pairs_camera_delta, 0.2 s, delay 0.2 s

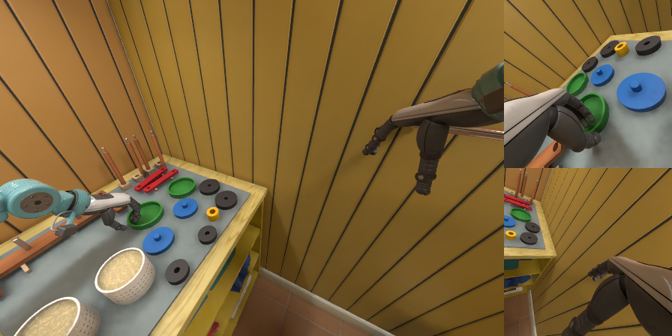R 256 -4 305, 0 81 58, -14 -58 80, 96, tips 15 -12 123, 21 106 124, 4 106 125. L -378 167 514, 0 81 58, -44 52 -73, 20, tips 15 -30 124, 21 -64 125, 4 -64 125. Base. Head -8 36. Camera 478, 0 -81 -59

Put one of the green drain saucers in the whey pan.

R: position x=+0 y=+0 z=+0 | L: position x=+0 y=+10 z=+8 rotation rx=+0.1 ry=+0.1 rz=+0.1 grip=-16 thumb thumb_x=+0 thumb_y=-7 thumb_z=+0 index index_x=+0 index_y=+10 index_z=+0 middle middle_x=+0 middle_y=+9 middle_z=+0 | base forward=+0 left=+0 turn_left=+0.0
